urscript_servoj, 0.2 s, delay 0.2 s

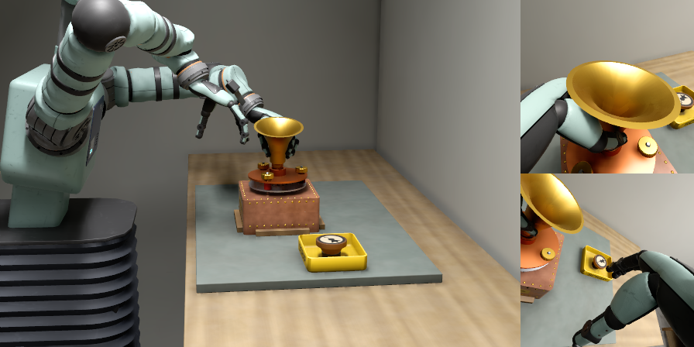R joints 153 83 -113 140 -122 104 -103, 396 -221 1073, 0 0 -100, 87 -50 0, 81, tips 12 -11 103, 20 89 104, 6 90 105. L joints 98 35 -68 104 72 -74 136, 519 -126 1016, -1 -64 -76, -100 -2 3, 27, tips 12 -19 105, 20 -58 106, 5 -60 105. Torso joints 186. Base. Camera 349 -1661 1363, 8 97 -25, 100 -9 -1
servoj([2.6760, 1.4529, -1.9789, 2.4506, -2.1234, 1.8065, -1.7954]) # right
rq_move(0) # right
set_thumb([0.012, -0.011, 0.103]) # right
set_index([0.020, 0.089, 0.104]) # right
set_middle([0.006, 0.090, 0.105]) # right
servoj([1.7148, 0.6068, -1.1844, 1.8219, 1.2490, -1.2999, 2.3653]) # left
rq_move(169) # left
set_thumb([0.012, -0.019, 0.105]) # left
set_index([0.020, -0.058, 0.106]) # left
set_middle([0.005, -0.060, 0.105]) # left
set_torso([0.186])
set_base([0.000, 0.000, 0.0000])

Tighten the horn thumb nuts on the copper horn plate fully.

set_thumb([0.012, -0.010, 0.103]) # right
set_index([0.020, 0.088, 0.105]) # right
servoj([1.7125, 0.5935, -1.1890, 1.8124, 1.2411, -1.2995, 2.3663]) # left
rq_move(216) # left
set_thumb([0.014, -0.032, 0.102]) # left
set_index([0.019, -0.053, 0.104]) # left
set_middle([0.005, -0.052, 0.102]) # left
set_base([0.000, 0.000, -0.0001])
